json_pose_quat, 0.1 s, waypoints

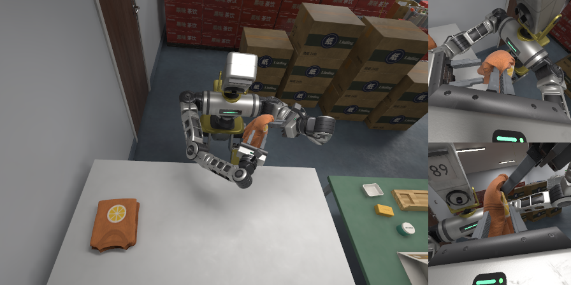R 351 87 1210, -91 40 14, 40 91 0, 41. L 323 132 1257, -55 -61 -57, -74 67 0, 5. Base. Camera 935 -180 1892, -62 9 -78, 2 99 10
{"right": {"position": [0.351, 0.087, 1.210], "rotation": [0.738, -0.137, -0.643, -0.155], "gripper": 0.041}, "left": {"position": [0.323, 0.132, 1.257], "rotation": [0.422, 0.360, -0.811, 0.188], "gripper": 0.005}, "base": [0.000, 0.000, 0.000]}

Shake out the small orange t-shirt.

{"right": {"position": [0.338, 0.094, 1.213], "rotation": [0.734, -0.139, -0.644, -0.162], "gripper": 0.040}, "left": {"rotation": [0.422, 0.362, -0.810, 0.189], "gripper": 0.000}}
